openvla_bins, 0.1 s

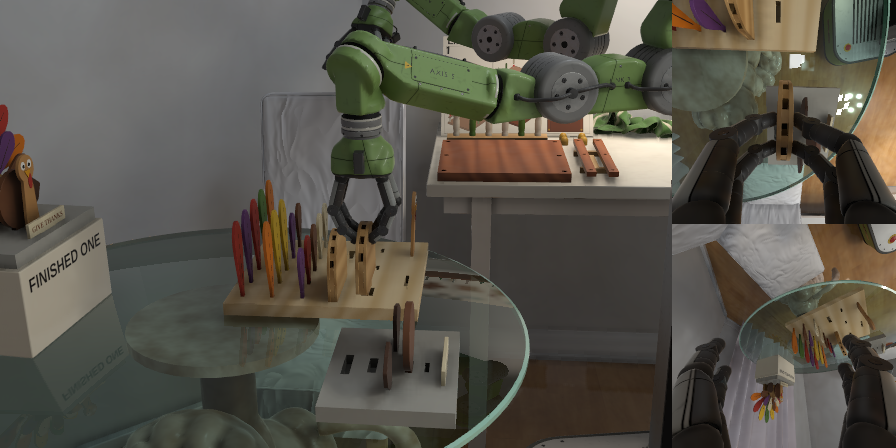R 44 -340 1987, -35 93 -12, 73 19 -65, 126, tips 18 -74 147, 18 74 147, -18 74 147, -18 -74 147. L 44 10 1357, 4 94 33, 99 1 -15, 11, tips 18 14 146, 18 -13 146, -18 -14 146, -18 14 146. Base. Camera 651, -3 -95 -32

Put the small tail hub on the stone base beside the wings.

128 128 128 128 128 128 255 128 128 128 128 128 128 128 128 128 128 128 128 129 141 115 128 128 128 0 128 128 128 128 128 128 128 128 128 128 128 128 128 128 128
